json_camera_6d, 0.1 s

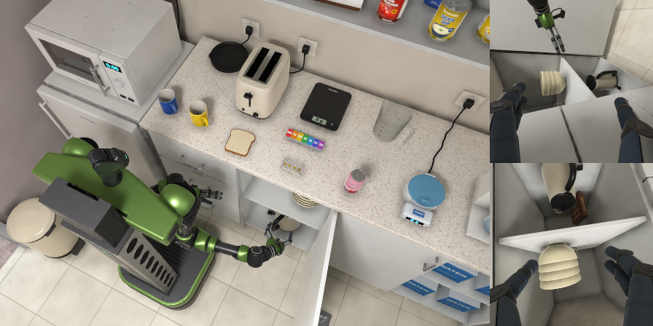R 180 345 1882, 29 -52 81, -93 -36 10, 100, tips 0 -59 145, 12 58 147, -12 58 147. L -155 185 1881, 91 30 30, -39 34 85, 126, tips 0 75 145, 12 -74 147, -12 -74 147. Camera 2430, -1 -47 -88
{"right": {"position": [0.180, 0.345, 1.882], "rotation": [-0.238, 0.776, 0.584, -0.927, -0.361, 0.102], "gripper": 0.100, "thumb": [0.000, -0.059, 0.145], "index": [0.012, 0.058, 0.147], "middle": [-0.012, 0.058, 0.147]}, "left": {"position": [-0.155, 0.185, 1.881], "rotation": [-0.150, 0.894, -0.423, -0.394, 0.338, 0.855], "gripper": 0.126, "thumb": [0.000, 0.075, 0.145], "index": [0.012, -0.074, 0.147], "middle": [-0.012, -0.074, 0.147]}}

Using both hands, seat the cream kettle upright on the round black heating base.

{"right": {"position": [0.180, 0.359, 1.907], "rotation": [-0.238, 0.776, 0.584, -0.927, -0.361, 0.102], "gripper": 0.100, "thumb": [0.000, -0.059, 0.146], "index": [0.012, 0.058, 0.147], "middle": [-0.012, 0.058, 0.147]}, "left": {"position": [-0.154, 0.198, 1.906], "rotation": [-0.150, 0.894, -0.423, -0.394, 0.338, 0.855], "gripper": 0.126, "thumb": [0.000, 0.075, 0.145], "index": [0.012, -0.074, 0.147], "middle": [-0.012, -0.074, 0.147]}}
